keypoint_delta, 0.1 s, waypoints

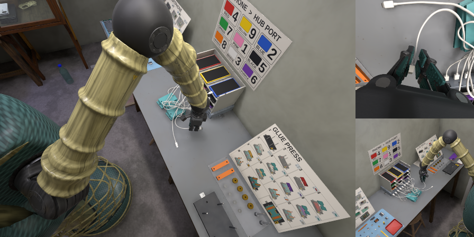R 176 872 430, 6 100 -1, 6 1 100, 15. Base. Camera 943, 9 87 48, 100 -10 0

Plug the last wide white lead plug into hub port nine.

R522511560512500523494500491 B500500500
